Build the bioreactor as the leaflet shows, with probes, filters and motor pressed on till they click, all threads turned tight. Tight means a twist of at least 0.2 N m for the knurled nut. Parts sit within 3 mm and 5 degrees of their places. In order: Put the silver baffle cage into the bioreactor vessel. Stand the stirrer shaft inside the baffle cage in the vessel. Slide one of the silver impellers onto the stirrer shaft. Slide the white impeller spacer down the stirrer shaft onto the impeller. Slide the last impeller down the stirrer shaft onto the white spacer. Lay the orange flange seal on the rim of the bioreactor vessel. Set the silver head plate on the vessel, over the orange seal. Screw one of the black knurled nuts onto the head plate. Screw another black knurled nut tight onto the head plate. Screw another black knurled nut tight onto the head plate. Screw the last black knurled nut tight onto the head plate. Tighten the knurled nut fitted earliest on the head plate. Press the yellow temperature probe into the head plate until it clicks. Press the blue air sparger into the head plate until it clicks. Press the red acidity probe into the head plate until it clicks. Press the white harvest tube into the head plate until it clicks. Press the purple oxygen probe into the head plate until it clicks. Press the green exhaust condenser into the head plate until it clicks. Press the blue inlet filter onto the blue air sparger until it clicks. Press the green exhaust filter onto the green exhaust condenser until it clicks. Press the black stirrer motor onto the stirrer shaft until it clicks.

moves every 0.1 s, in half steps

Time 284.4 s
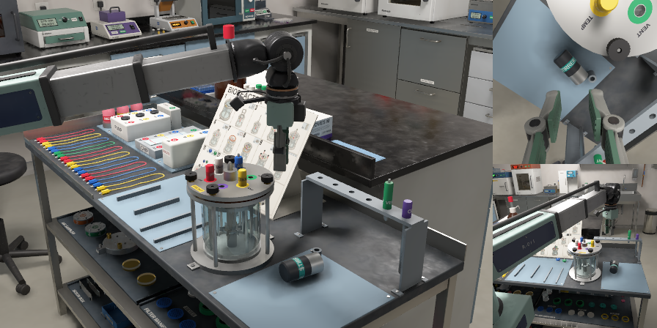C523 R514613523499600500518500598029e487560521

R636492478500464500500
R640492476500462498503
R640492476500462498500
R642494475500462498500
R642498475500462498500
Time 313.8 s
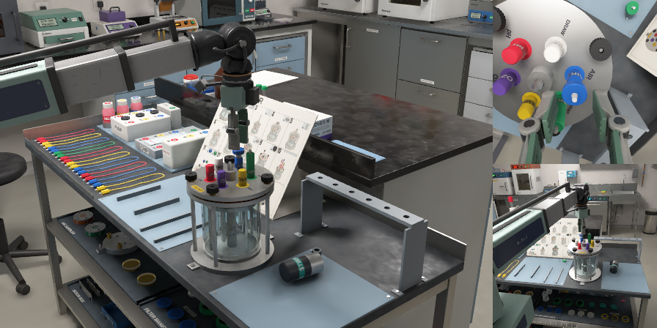C523 R489614557500600500540500591030e466561548

hold
hold
hold
hold
R500504502
R500512502
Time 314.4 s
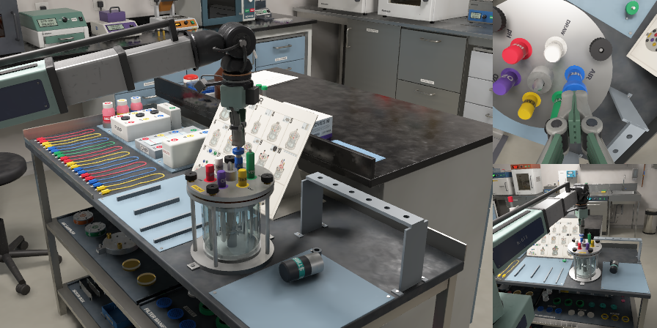C523 R489613557500600500540500591000e466560548

R500520500
R500528500
R500536500
R500538502
hold
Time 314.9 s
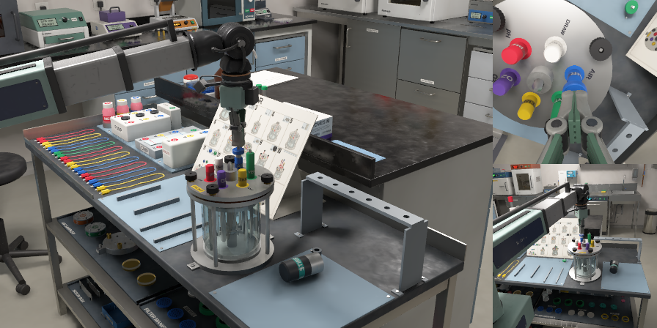C523 R489613557501600500540499591000e466561548

hold
hold
R500540502
R500542502
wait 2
R502528502
R502514502498500502518
R500512502
hold
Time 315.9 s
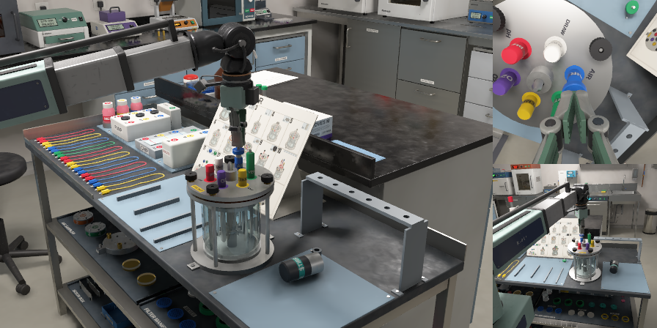C523 R489614557500600500540500591016e466561549

R500510498
hold
hold
hold
R500490500
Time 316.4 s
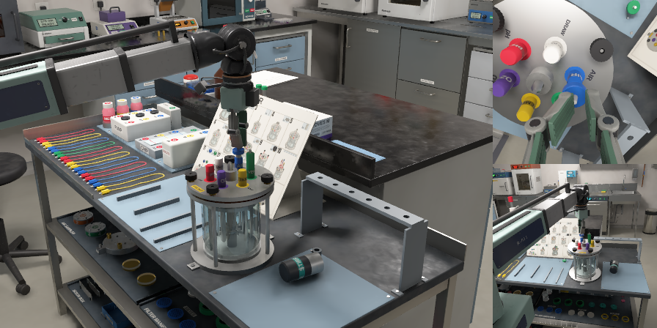C523 R489614557500600500540500591021e466561549

R500472502
R498448514500498500500
R496436531
R491450566500494500500
R488482595500494500500
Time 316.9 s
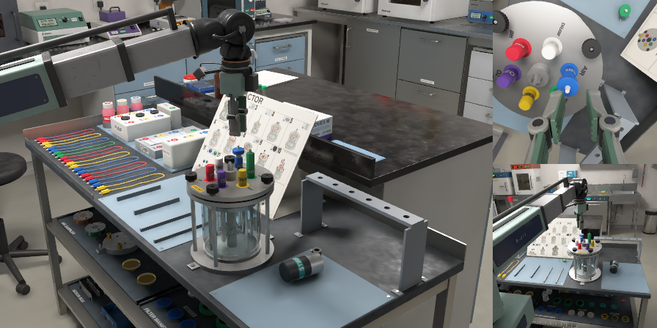C523 R489607559500600500540500592024e466554552

R486526609500492500500
R485562607500492500500
R487590593502490502500
R488608581502490502522
R490618568502490500500
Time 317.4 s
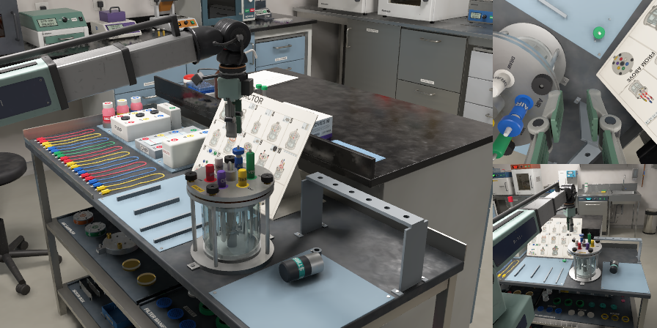C523 R486617581500600500534500594024e464563569

R491622560500492500500
R489626552500492500500
R491628546500492500500
R492632542502490500500
R493630535502490500500
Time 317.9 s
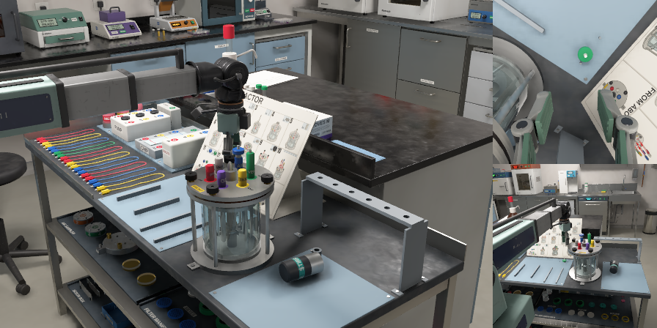C523 R484642591500600500528500596046e463585579

R494622529502492500500
R495608523500494500500
R496584517
R497560508
R499534504
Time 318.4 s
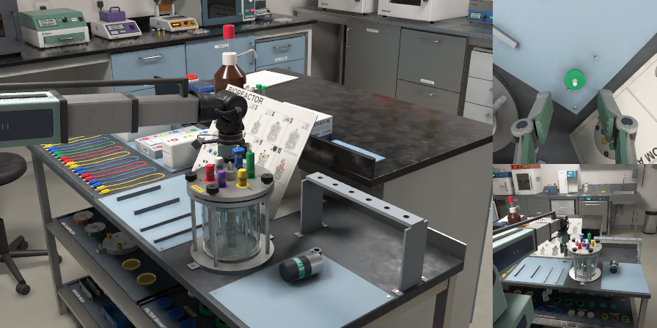C523 R483662596500600500524500597046e462603583

hold
R500506500
hold
hold
hold
R500510500
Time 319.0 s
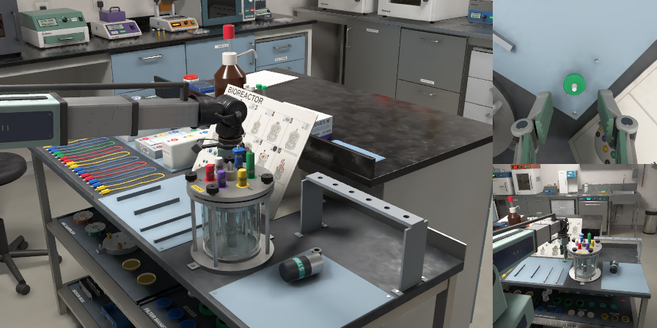C523 R483664596500600500524500597046e462604583

R500524500
R500540500
R500548498
R500546498
R500540500
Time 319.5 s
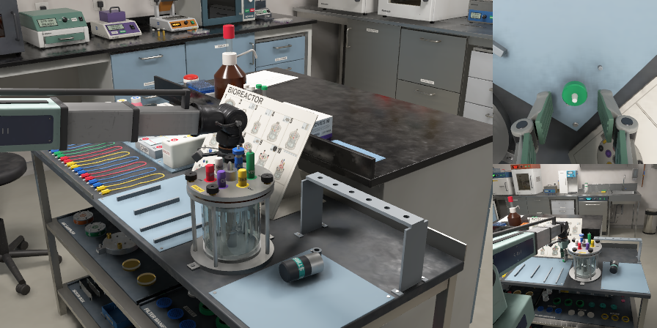C523 R483671596500600500524500597046e462610583

R500526500
hold
hold
R500500500500500498460
R500500500500500500460
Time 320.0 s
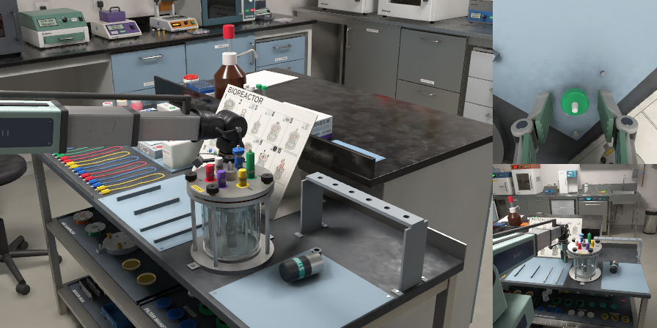C523 R483674596500600500524500597045e462613583

R500500500500500500460
R500500500500500500471
hold
hold
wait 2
R500484500
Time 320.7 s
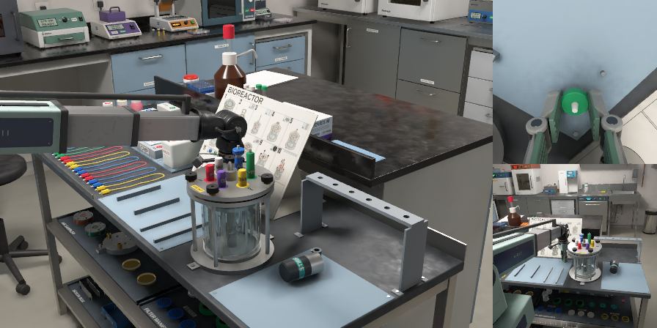C523 R483674596500600500524500597026e462613583

R500464500
R504432497
R507406493
R512382482
R516368473
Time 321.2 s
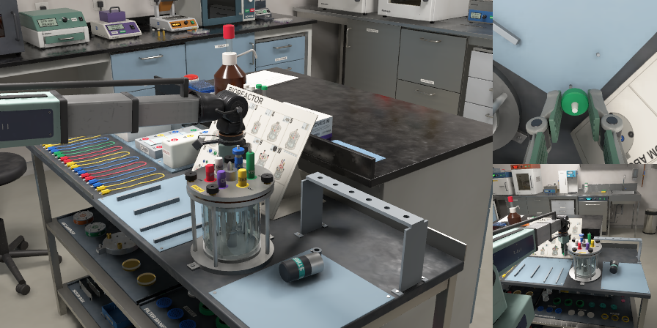C523 R484659594500600500524500597026e463602582

R519362463
R522360456
R523362448
R524364440
R523368434
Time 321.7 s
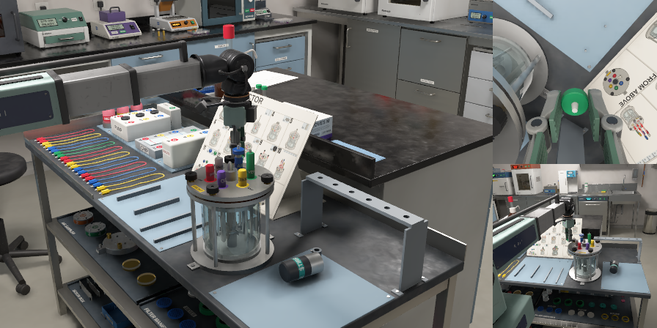C523 R489631585500600500524500597026e466578574

R522372426
R520378418
R519384410
R519396398
R520412388
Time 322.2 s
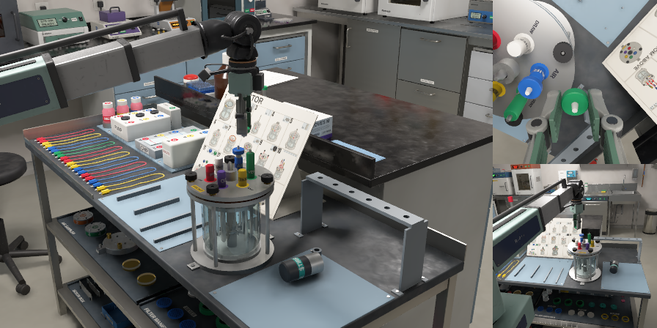C523 R493607568500600500524500597026e470557560

R519444382
R518474386
R513500409
R509514436
R505516465
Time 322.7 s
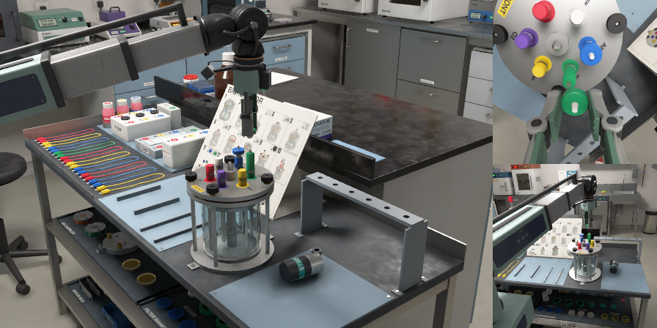C523 R495603549500600500524500597026e472551542

hold
hold
hold
hold
R500512500
R500524500
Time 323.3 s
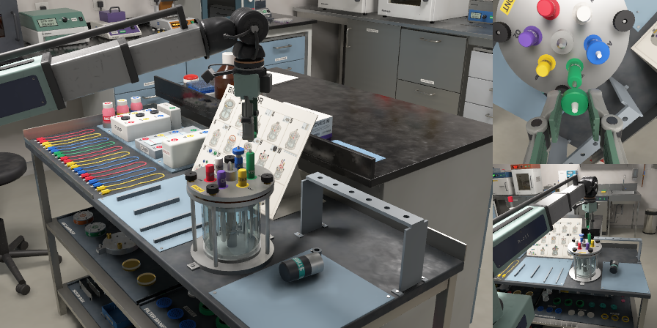C523 R496605547500600500524500597026e472553541

R500534498
R500534498
R500532500
R500530500
R500528500
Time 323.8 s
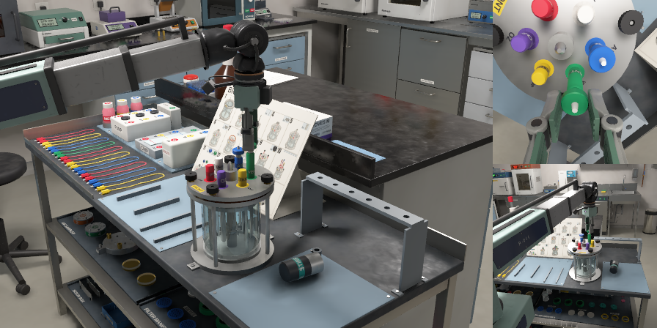C523 R496611547500600500524500597026e472558541

R500526500
R502526500
hold
R502524500
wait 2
R502516500
R502508500500500500511
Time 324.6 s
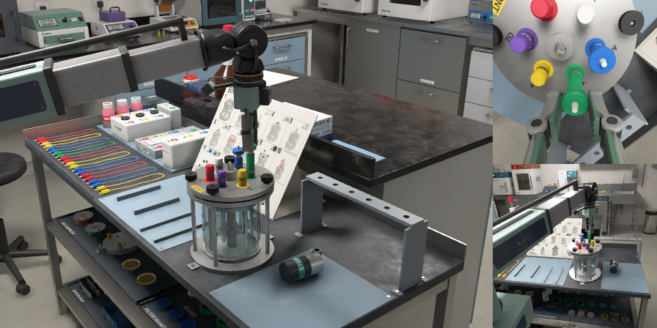C523 R496612547500600500524500597026e472559541

hold
R502506500
hold
hold
hold
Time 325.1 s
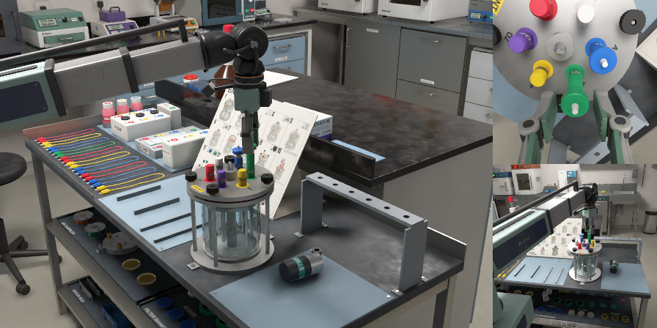C523 R496612547500600500524500597038e472559541

R500500500
hold
hold
R500486500
R502470498
R505444491500496498500
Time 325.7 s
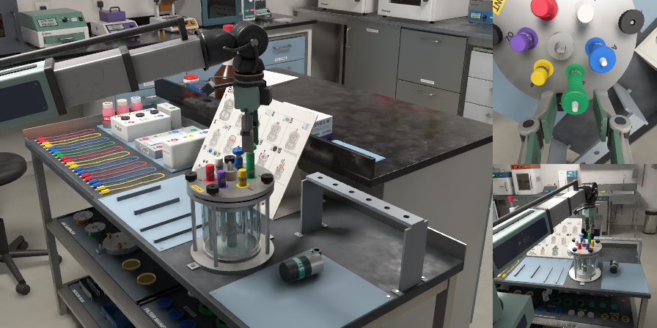C523 R496611547500600500524500597038e472558541

R513432476501492496500
R529444447503482490500
R545474419504474483500
R553518405505468479500
R553556405505466477500
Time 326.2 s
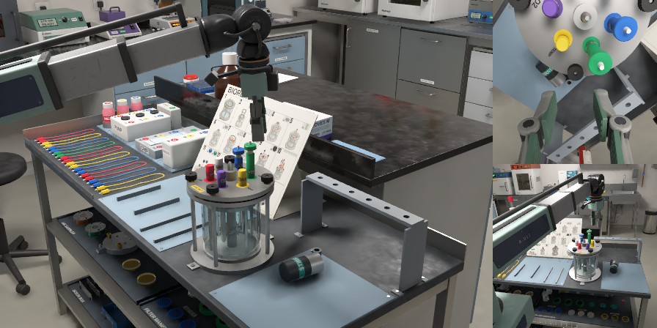C523 R502602537508600503512497599038e473551530

R546586414507466477500
R542602425507466477521
R533614435509464476500
R530620443511464478500
R525624450511464478500
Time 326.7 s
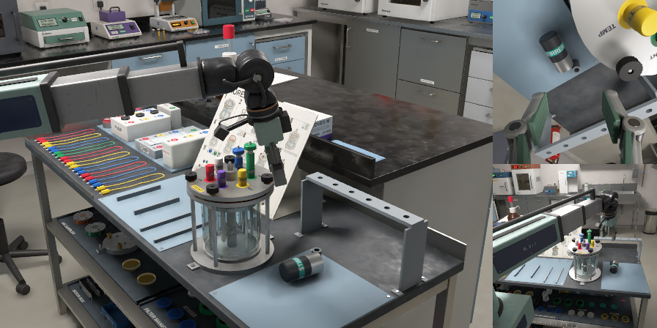C523 R510622522521597512486491599059e473569513

R522626456513466478500
R517628461513466480500
R513628468513466480500
R510620474514470484500
R509608478512474486500
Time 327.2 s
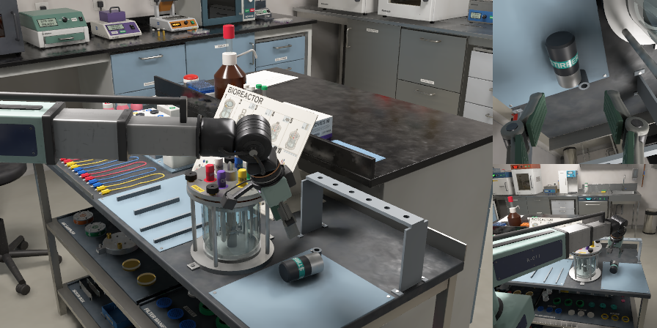C523 R514648514530592527462486591059e472594499

R504584487
R503560492503490495500
R501534496
R500518498
hold
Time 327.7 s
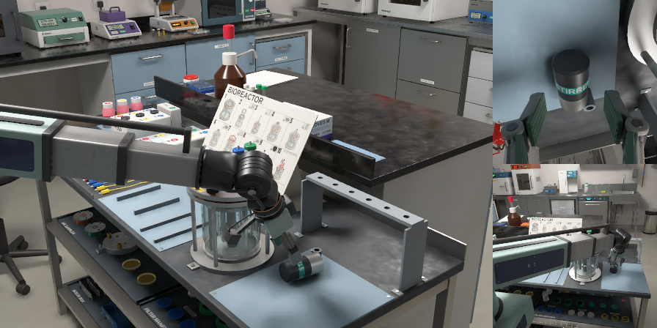C523 R514660512531590532454484588059e472605495

hold
hold
R503508504
R505520505
R507536509500502500500
R510550511
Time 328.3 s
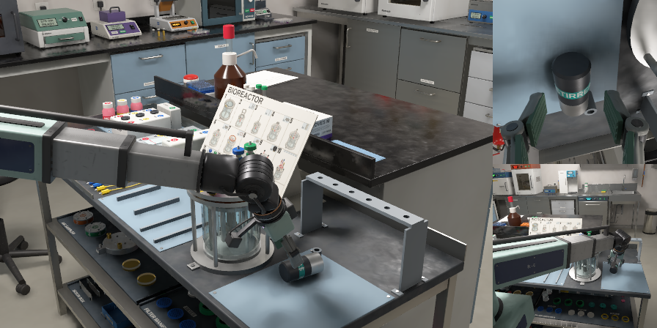C523 R515662513531590532455484588059e473607496

R510556513
R512556512
R510548511
R509538509
hold
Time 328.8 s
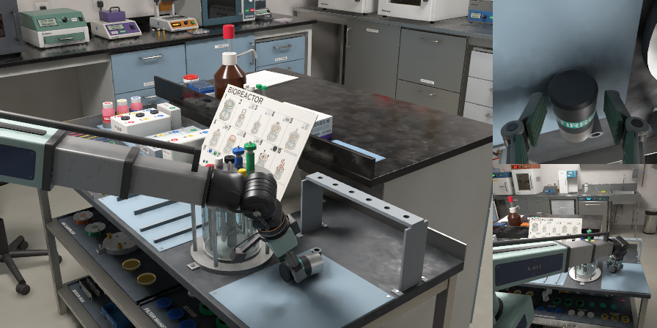C523 R517672515531590532455484588059e475616498

hold
R500504500
R500502500500500500460
R500502500500500500460
R500500500500500500460
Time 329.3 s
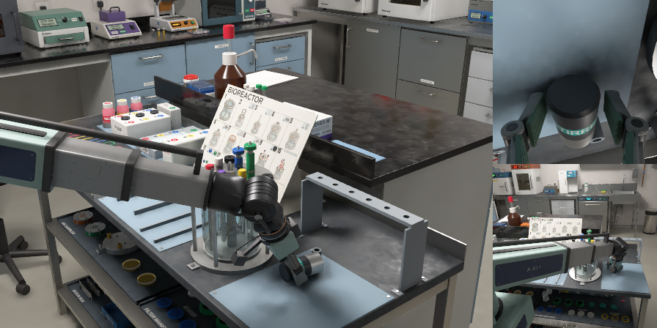C523 R517674516531590532455484588054e475617498

hold
R500500500500500500460
R500500500500500500490
R500500500500500500490
R500500500500500500490
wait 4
R495484497
R493468493
R490450489498504502500
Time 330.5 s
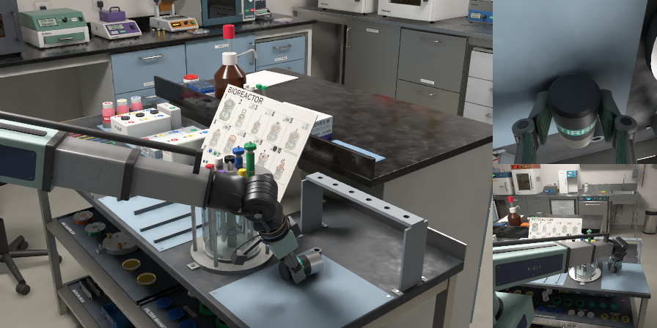C523 R517673515531590532455484588045e475616498

R488442488497512505500
R486434488494528513500
R484430488491546524500
R480420491491562536500
R479414493492574544500
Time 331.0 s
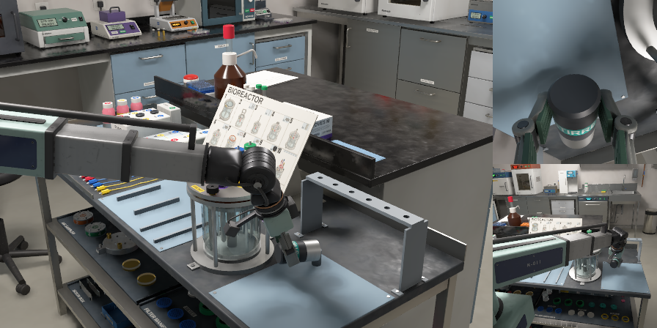C523 R514660513526594522476484596045e474603500

R475408498497580547500
R472406502501584550500
R468406505507584549500
R467408509511584551500
R468408513517584548500
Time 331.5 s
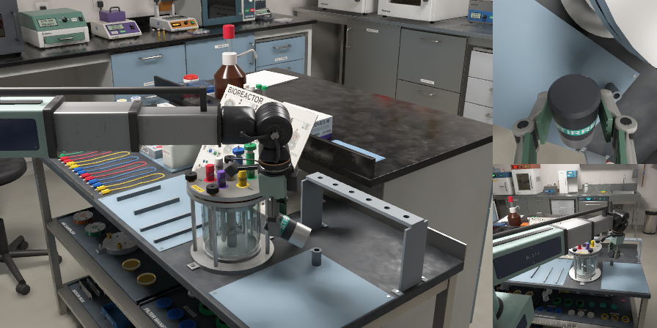C523 R508642513503599515536485592045e482586504

R466408517523584545500
R465410521528584542500
R463410524534584539500
R462412528537584535500
R460414532541584530500
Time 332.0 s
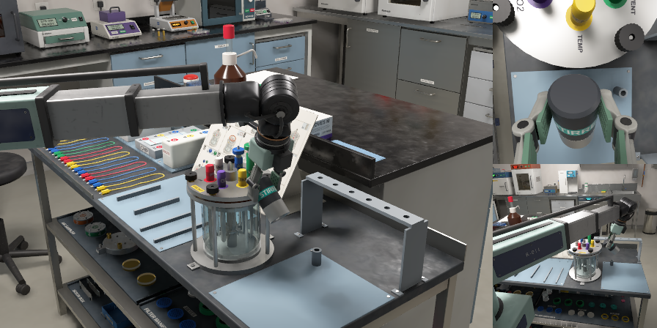C523 R502626517489593534580489559045e483574497

R459416536544584524500
R459418540547584519500
R460422544550584513500
R459426549552584509500
R457432555553584502500
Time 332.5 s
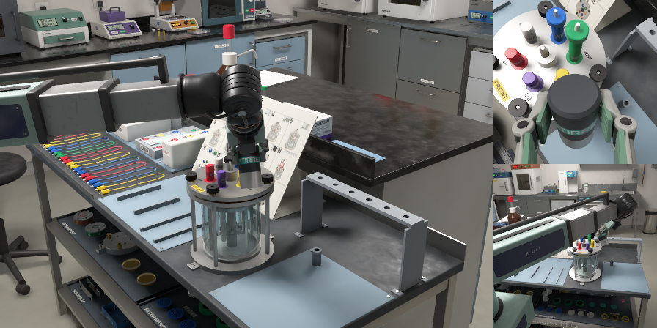C523 R494609526508575566600493496045e464569490

R458438559552584496500
R461452564549582491500
R463468566545576487500
R469484561536564487500
R476498554529550488500
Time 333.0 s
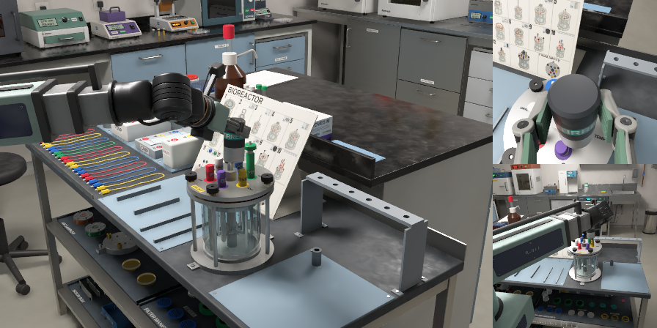C523 R486600538549550571582499443045e433574498

R482512545517532491500
R489520536509518495500
R493516523
R496510513
hold
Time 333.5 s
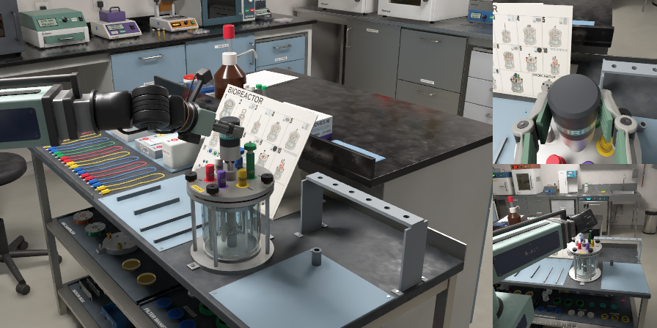C523 R484603545561542567573501432045e424580506

hold
hold
R498508500500500498500
R498520500
R498530500
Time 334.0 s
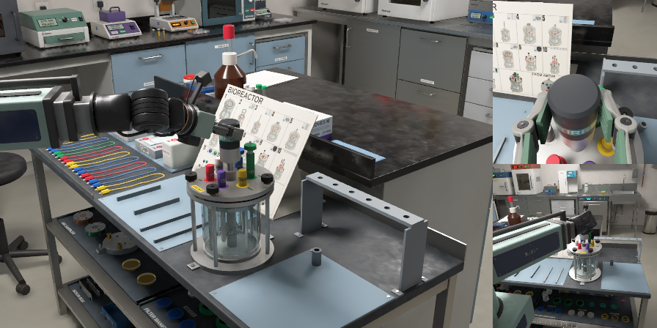C523 R484604545562542566573500432045e424581506

R498534500
R500530500
R500528500
R500524500
R500522500
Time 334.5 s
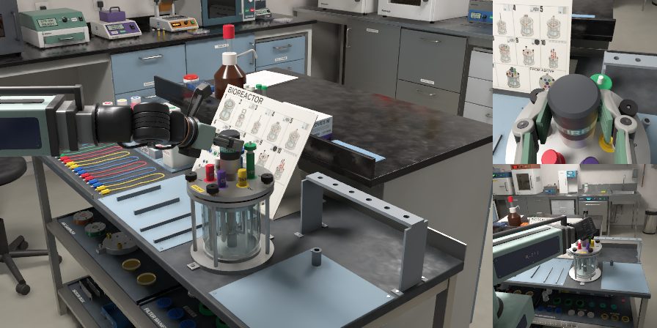C523 R484611545562542566573500432045e423586506

R498520500
R500520500
R500520500
R500522500
R500524500
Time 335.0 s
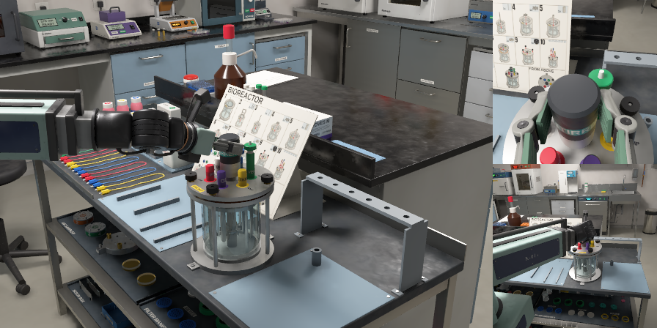C523 R483613545563540567573500432045e423589506

R500522502496498503500
hold
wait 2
R500510502
R502504502494498503513
R500502502
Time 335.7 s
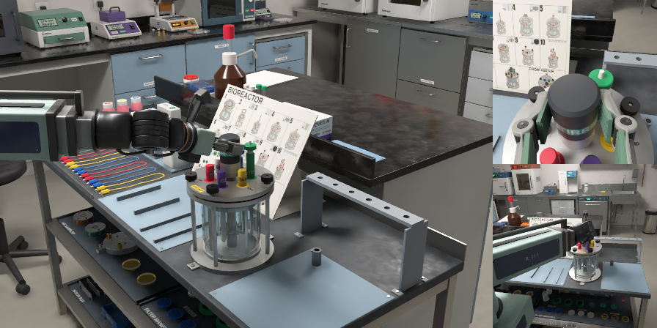C523 R483613545563540567573500432045e423589506

hold
hold
hold
hold
hold
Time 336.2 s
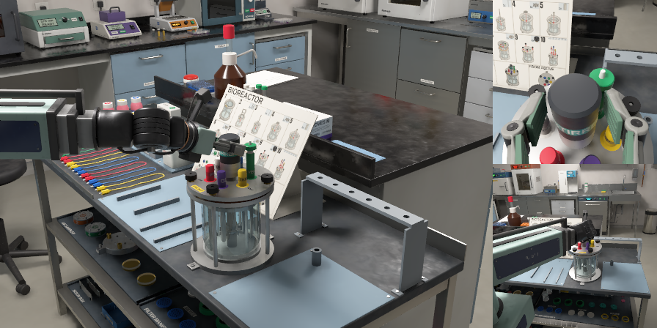C523 R484613546562542567574499432058e423588506

R500484498
R497468496
R493440493
R488418490500500502522
R488392486
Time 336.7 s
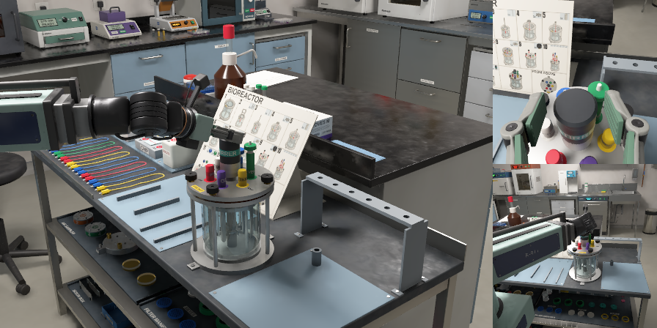C523 R482603544561542567574500432065e423582505

R486378484
R486378484
R488390486
R490414489
R493436493
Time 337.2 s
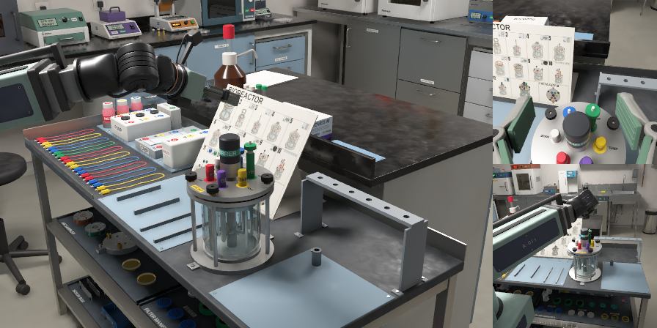C523 R480582541561543566573500432080e421564503

R495462497
hold
hold
hold
hold
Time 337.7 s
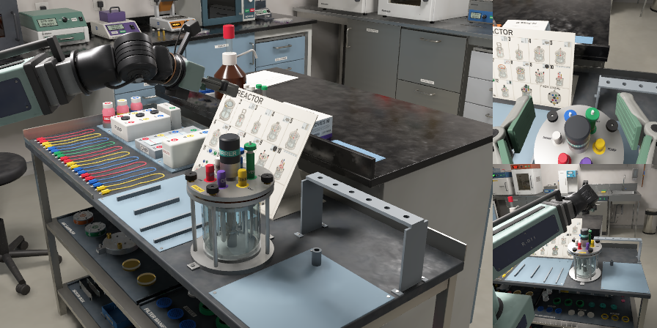C523 R479578541561542567574500432080e420560503

hold
hold
hold
hold
hold
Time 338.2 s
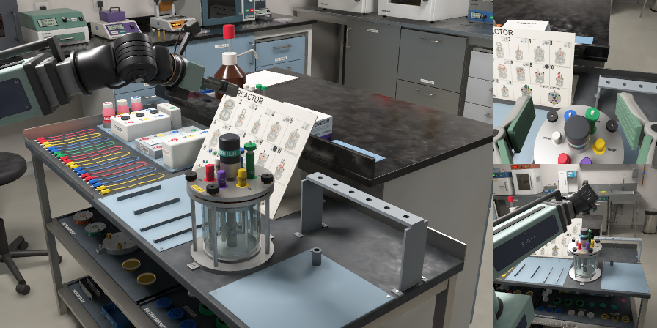C523 R479578541561542567574500432080e420560503

done
